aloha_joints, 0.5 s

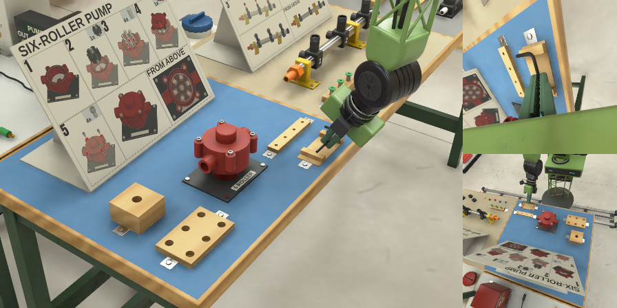R joints 10 31 145 7 -26 -104, 648 -116 20, 49 -14 -86, -87 1 -50, 4. Torso joints 586. Camera 178 902 795, 46 -66 -59, -82 -58 1
[0.175, 0.542, 2.524, 0.115, -0.458, -1.812, 0.04, 0.586]

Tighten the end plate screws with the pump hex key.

[0.118, 0.455, 2.378, 0.146, -0.055, -1.665, 0.00, 0.586]
